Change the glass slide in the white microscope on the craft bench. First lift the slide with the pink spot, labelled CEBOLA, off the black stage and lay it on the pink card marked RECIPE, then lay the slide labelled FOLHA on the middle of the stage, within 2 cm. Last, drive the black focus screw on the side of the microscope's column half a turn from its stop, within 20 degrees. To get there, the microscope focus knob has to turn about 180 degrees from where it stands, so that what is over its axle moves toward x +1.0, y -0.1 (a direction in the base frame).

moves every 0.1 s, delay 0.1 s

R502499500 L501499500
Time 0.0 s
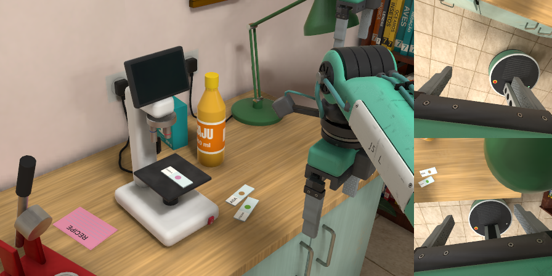C532 R583588491500600500566500575110e666539533 L548611376501600500567499574110e568572286

L499507496503501503500
L496520489508503508500
L493530486512504510500
L492534488514503510490
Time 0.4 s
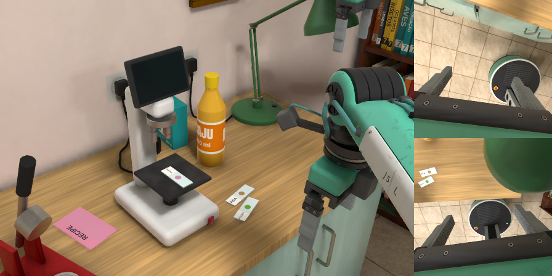C532 R583588492500600500566500575110e666539533 L546618373493599509569498572110e573580282

R501499500 L489535494514502510500e543541484
L486535501514502509490e538533489
L485534508514501509500e530526494
L483531515515499510489
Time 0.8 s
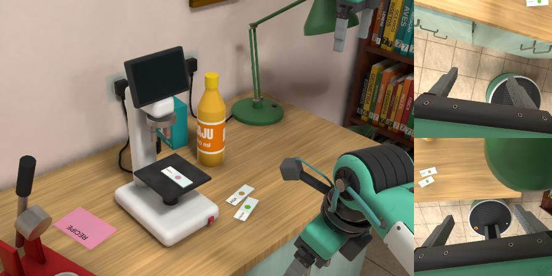C532 R583588491500600500566500575110e666539533 L540634371481593531572492569090e592599274

L480526522514498511500
R502499500 L476520529513497512489
L473514535511497511500
L471507540509497510492
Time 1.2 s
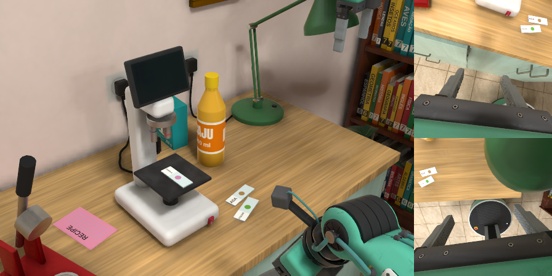C532 R583588491500600500566500575110e666539533 L531645382465581547571490569068e598608275

L471499541506498508500
L474493538503499506500e454487524
L476490534500500504496e454478522
L478488528499500502500e465497527
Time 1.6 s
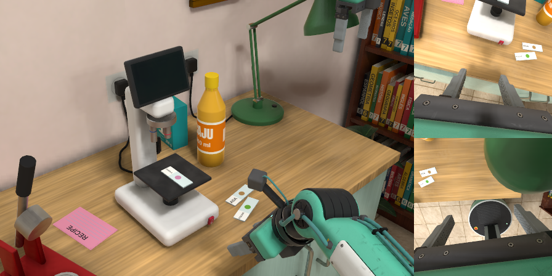C532 R583588492500600500566500575110e666539533 L518646399456573552571493570056e582607284

L480487524498500501500e479522531
L480486526496501499500e481536541
L478483530494502497500e476535551
L476481533493502496500e470522556
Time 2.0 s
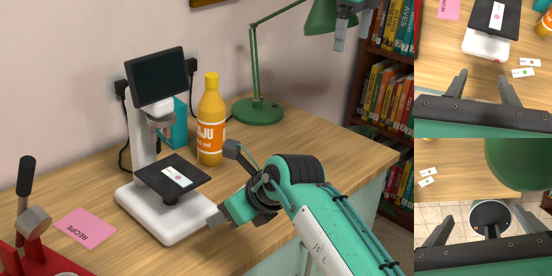C532 R583588491500600500566500575110e666539533 L508641411457576549572496570056e570613297

L475478534492503495500e466509558
L477477532491503495500
R502499499 L479479528491503494500
L485483520494502495500
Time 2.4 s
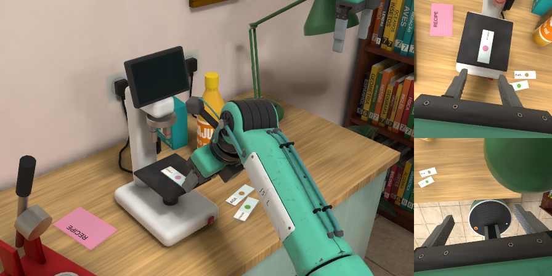C532 R583588492500600500566500575110e666539533 L497633426465585540575499567056e556619323

L494491509497501499500
hold
hold
L501498499501500500500
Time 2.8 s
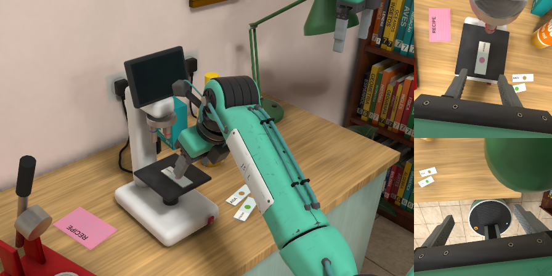C532 R583588491500600500566500575110e666539533 L494630429468588536576500565056e551617333

hold
hold
L502499500
hold
L503498500
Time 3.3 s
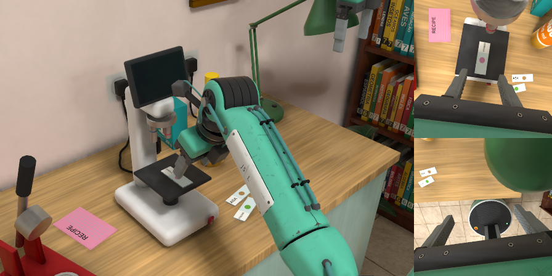C532 R583588492500600500566500575110e666539533 L494630429468587537576500565056e551617333

hold
L503498500
hold
hold
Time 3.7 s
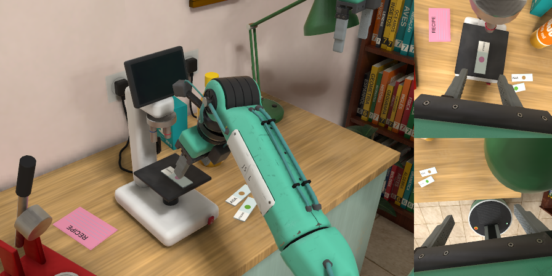C532 R583588491500600500566500575110e666539533 L495629429468587537576500565056e551617333

L495506505
L489513511
L486515513
L487514512
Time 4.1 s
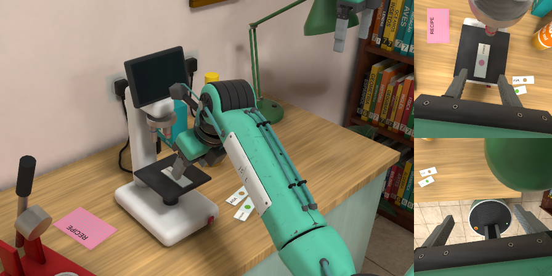C532 R583588491500600500566500575110e666539533 L492633432468587537576500565056e551618335

L493512508
L498510503
L500507501
L501503500
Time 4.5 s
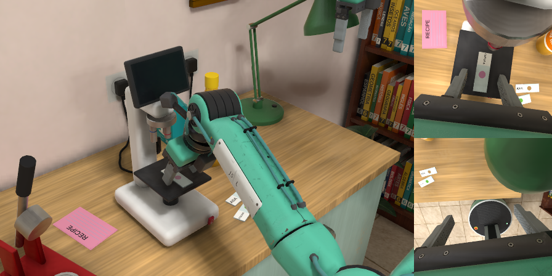C532 R583588491500600500566500575110e666539533 L488639435468587537576500565056e551620340

L501500500
hold
L501500500500500500466
hold
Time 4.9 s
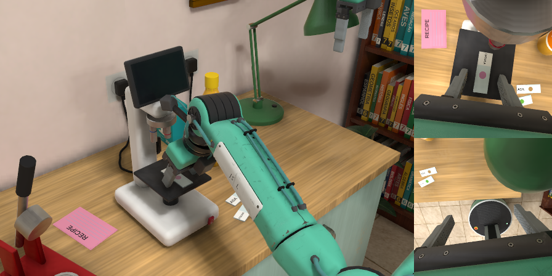C532 R583588491500600500566500575110e666539533 L488640435468587537576500565052e552620340

hold
hold
L503499501
L504494499
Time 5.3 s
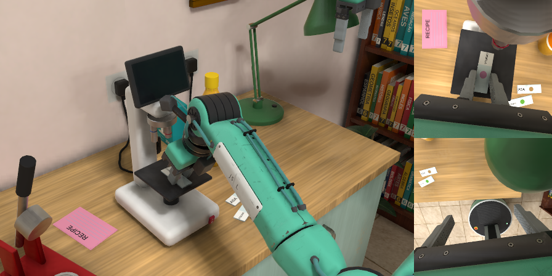C532 R583588491500600500566500575110e666539533 L488640435468587537576500565025e552620339

L505487496500500500496
L511482488
L516482483
L512489487
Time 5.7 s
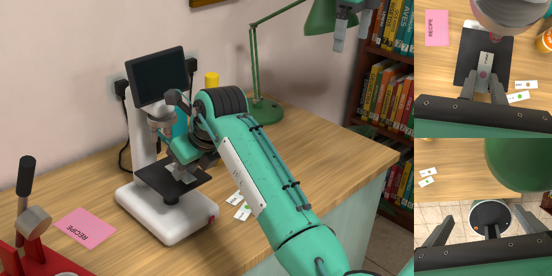C532 R583588491500600500566500575110e666539533 L492634431468587537576500565025e552618334

hold
hold
hold
hold
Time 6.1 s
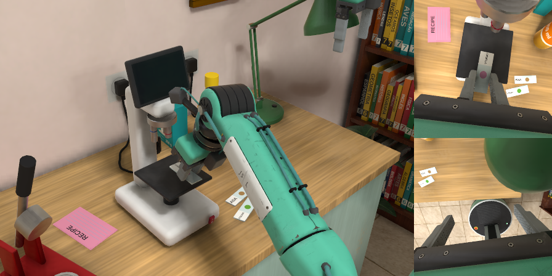C532 R583588492500600500566500575110e666539533 L493633430468587537576500565025e552618333

hold
hold
L501498500
hold
L501498500
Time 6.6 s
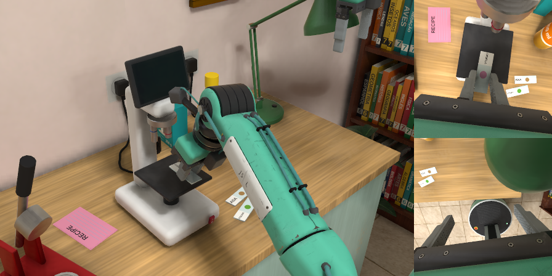C532 R583588491500600500566500575110e666539533 L492633430468587537576500565025e552618333

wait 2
L483496491500498500500
L465494483500497500490
L456497480500497500500
L455503482
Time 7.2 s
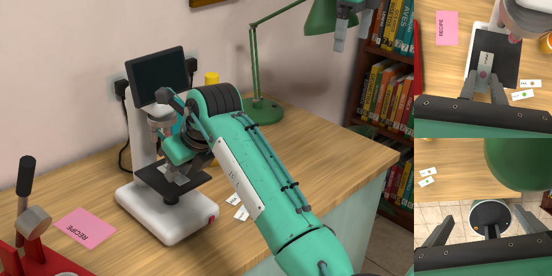C532 R583588491500600500566500575110e666539533 L482632425468587536574500567025e550615334

L455512485500499500500
L456519489500499501500
L458526495500498501500
L461531500500497501500
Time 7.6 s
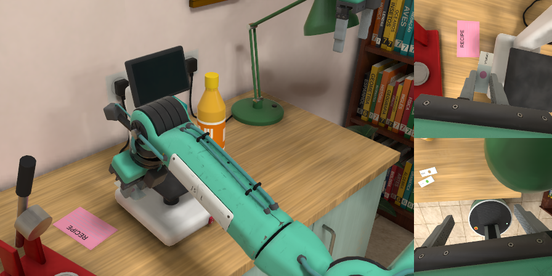C532 R583588491500600500566500575110e666539533 L463637419467588536573499569025e548613339

L463534506500496501500
L466535511499495501500
L472537517499494501500
L478537520500493501500
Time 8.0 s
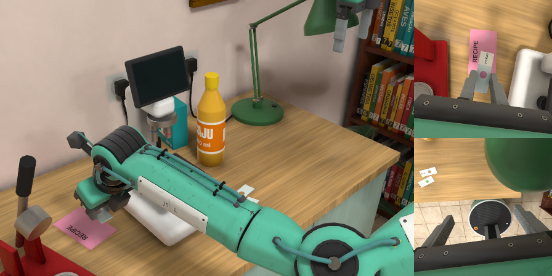C532 R583588491500600500566500575110e666539533 L446652421465588534569499573025e545612355

L488531519500492501500
L496523515499493501500
L499516508499496501500
L502511503500498500500
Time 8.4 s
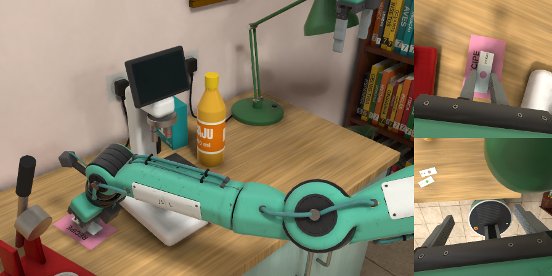C532 R583588492500600500566500575110e666539533 L438667428461587529561500580025e544609373

L503505500
hold
hold
L503499500
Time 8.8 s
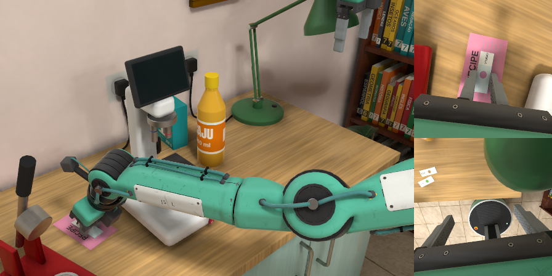C532 R583588491500600500566500575110e666539533 L438669429461587529559500581025e545608376

L503498500500500500511
hold
hold
hold
L503496499
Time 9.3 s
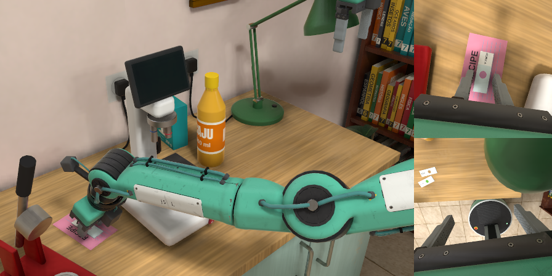C532 R583588491500600500566500575110e666539533 L438669429461587529559500581036e545608376

L503488496501499499500
L505478491502496498500
L510469482504491497500
L516465474506486495500
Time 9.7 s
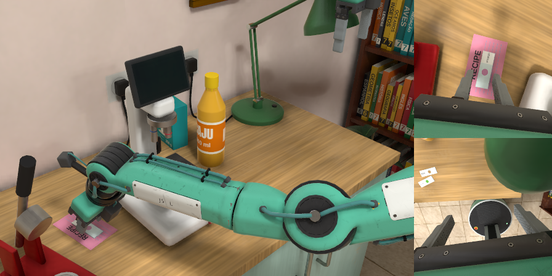C532 R583588492500600500566500575110e666539533 L439663426461588529555497583036e545609371

L522464473507484494500
L528464476506484495520e505507459
L533464479504483495500e506504462
L537465482502482495500e507503468
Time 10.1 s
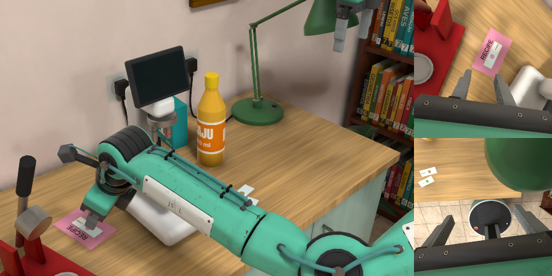C532 R583588491500600500566500575110e666539533 L449648415461588527533486593053e547615351

L541468487501482496500e506503475
L545471491500482496500
L547474495498482497500
L548477500497482498500
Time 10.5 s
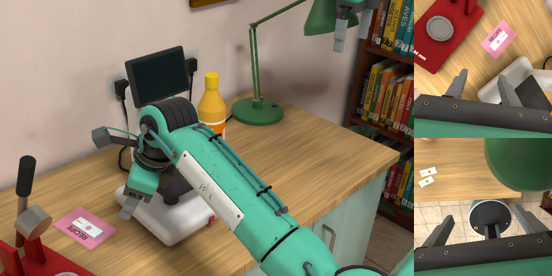C532 R583588491500600500566500575110e666539533 L468635410460590517506484598056e550616337

L549483505496482498500
L550487509496482499500
L549492514495482500500e499507519
L546496516494482500500e494498520
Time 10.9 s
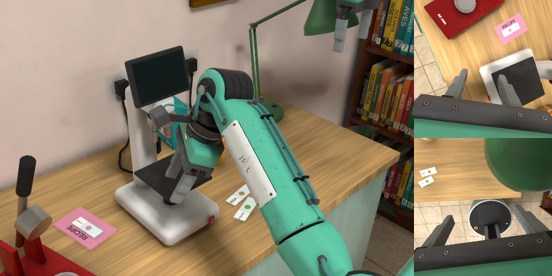C532 R583588491500600500566500575110e666539533 L489628412458591501479489597056e551619337

L540500518494484500500e491490518
L535503519495486500500e486477513
L533507521495487501500e480463511
L531511521495486502500e479458515
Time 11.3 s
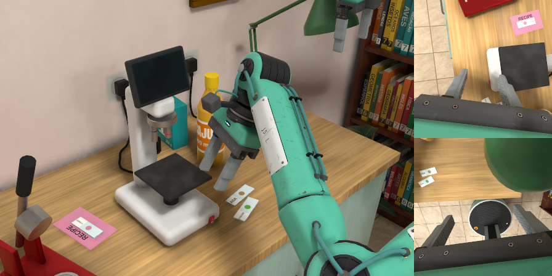C532 R583588491500600500566500575110e666539533 L507630421459589481454497589056e545609344

L530516524495484502500e482462526
L529520526495483502500e486468537
L526525528495483503500e491477544
L522529529495483503500e497488548
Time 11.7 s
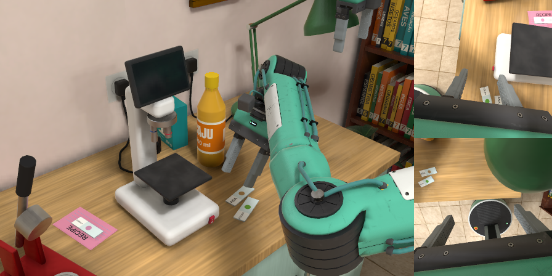C532 R583588491500600500566500575110e666539533 L518638430462586466435502576056e540598354

L519533529496483503500e501493550
L515536527497484504500e504495549
L509537523498484504500e506495545
L505534517498486504500e508500538
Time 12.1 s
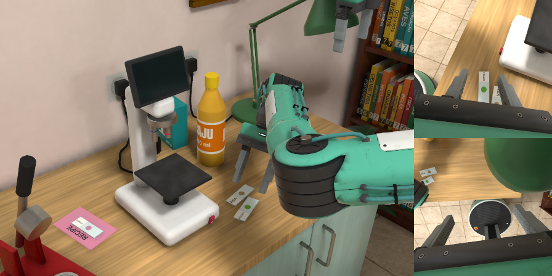C532 R583588492500600500566500575110e666539533 L525656443469581450416502554056e540593380

L502519509499492502500e506503522
L501505503
L501499500501500500500
hold
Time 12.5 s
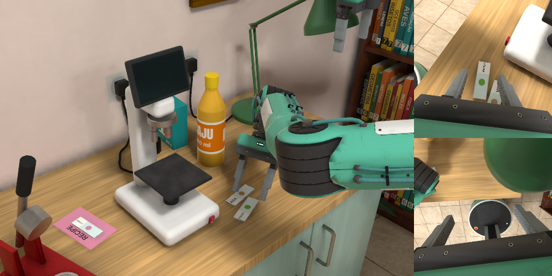C532 R583588491500600500566500575110e666539533 L526661446471580447412500548056e542593385

hold
hold
hold
L500499500
hold
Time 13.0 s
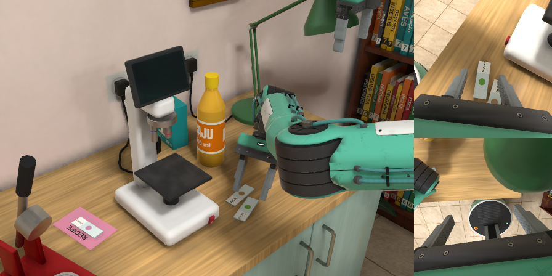C532 R583588492500600500566500575110e666539533 L526661446471580447412500548056e542593385

hold
hold
L497511494
L493522489
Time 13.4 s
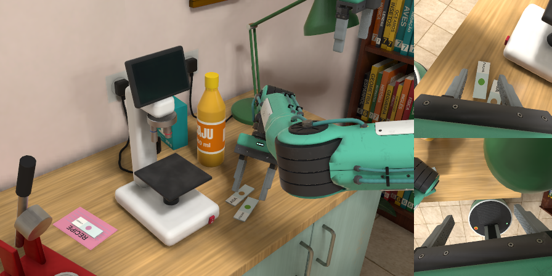C532 R583588492500600500566500575110e666539533 L525663445471580447412500548056e542594385

L495521490
L498514495
L500507498
L501503499
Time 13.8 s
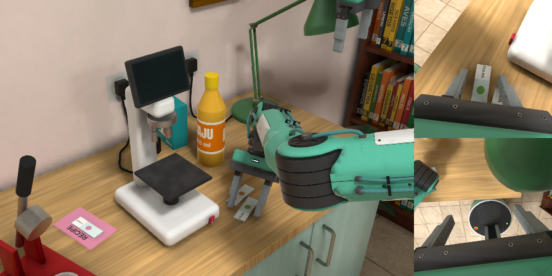C532 R583588491500600500566500575110e666539533 L523670442471580447412500548056e542598383

L502502500
hold
hold
L502502500501500500468
hold
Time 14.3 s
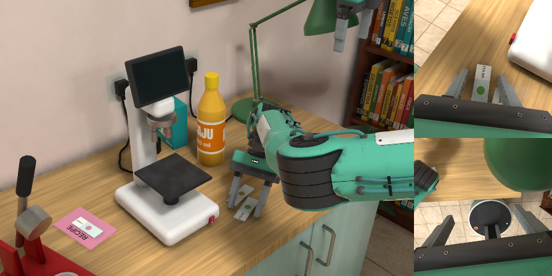C532 R583588491500600500566500575110e666539533 L523670442471580447412500548055e543598383

hold
L499502500
L499499500
L499493500
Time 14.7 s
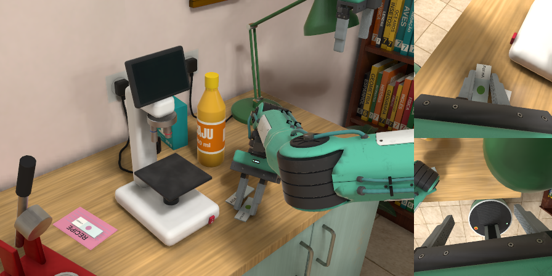C532 R583588492500600500566500575110e666539533 L523670442472580447412500548027e543598383

L500484499
L502477499e497488500
L502481499
hold
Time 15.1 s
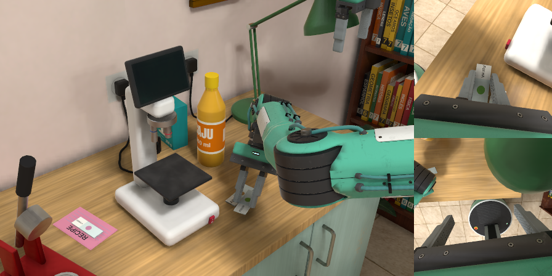C532 R583588491500600500566500575110e666539533 L523664442471580448412500548027e541595382

L501498500499500500500
hold
hold
L501484497500507500500
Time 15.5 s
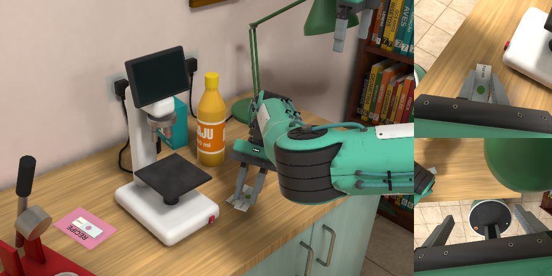C532 R583588492500600500566500575110e666539533 L523663443471580447412500548027e541594382

L500470495500515500500
L499467496500518500500
L498471497500518500500
L496474498500518500500e495482487
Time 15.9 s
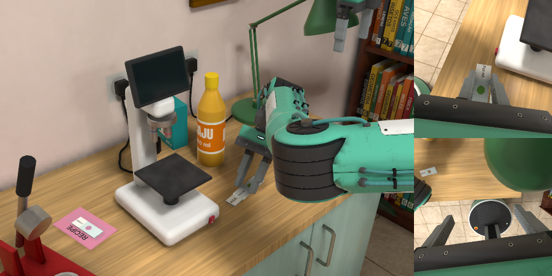C532 R583588491500600500566500575110e666539533 L522652441460580455425500566027e539588376

L496477498500517501500e495480485
L495479498500517501500
L494480498500518500500
L494481498500518500500
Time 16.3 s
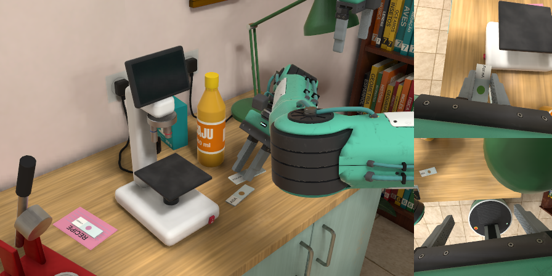C532 R583588492500600500566500575110e666539533 L520642440449580468446500584027e536580369

L494483498500518500500
L493486497500518500500
L492487497500518500500
L491488497500518500500
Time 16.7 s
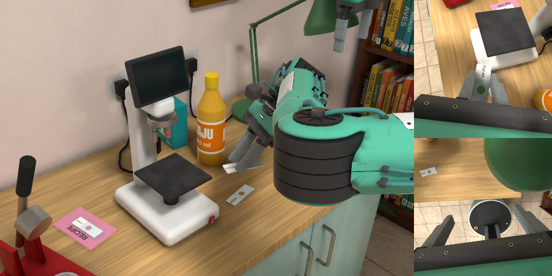C532 R583588491500600500566500575110e666539533 L516635439442580483472500596027e536575359

L490490497500518500500e501490479
L488492497500517501500
L488493497500517501500
L486495498500518500500
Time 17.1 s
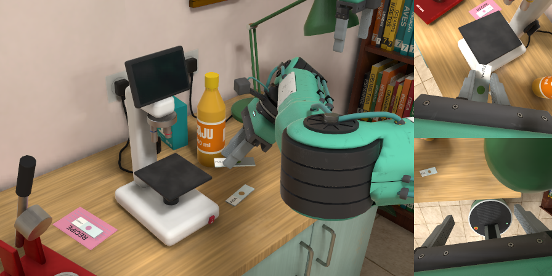C532 R583588491500600500566500575110e666539533 L511632438440580499499500600027e536571349

L485496498500518500500
L484498499500518500500
L484499500500518500500
L483500500500518500500
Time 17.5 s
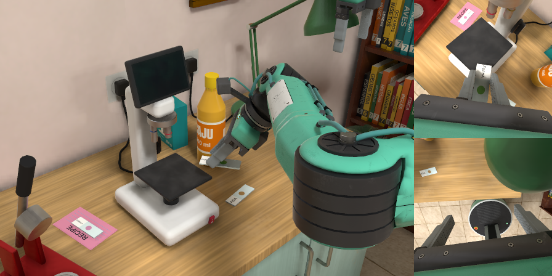C532 R583588491500600500566500575110e666539533 L504631438442580516527500596027e538570338

L482502501500518500500
L482503502500518500500e502498491
L481504502500518501500
L480504502500518501500
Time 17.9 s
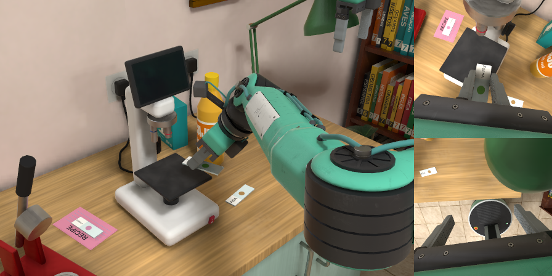C532 R583588491500600500566500575110e666539533 L494633438450580533555500583027e540570331

L480506502500518500500
L482508503500517500500
L485510504500514500500
L492510503500508500500
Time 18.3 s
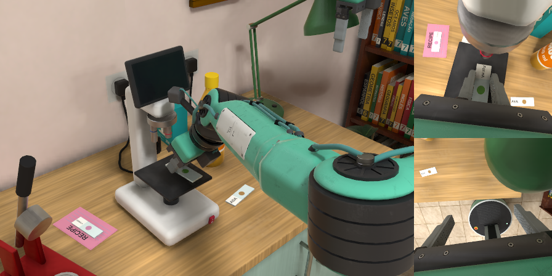C532 R583588491500600500566500575110e666539533 L486636439459580544573500569027e540571330

L499509501
L502505499
hold
L501499500
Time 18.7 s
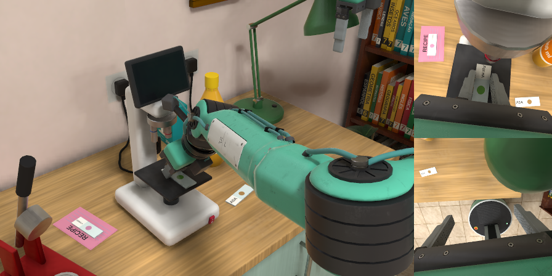C532 R583588491500600500566500575110e666539533 L484640440461580546576500565027e540573331

hold
hold
L501500500
L500501500500500500511
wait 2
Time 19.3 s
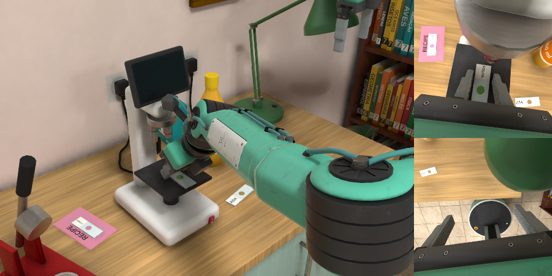C532 R583588491500600500566500575110e666539533 L484640440461580546576500565038e540573331

hold
L500500500
L501494499500498500500
L503488499500495501500
L510485499500490501500e499492502
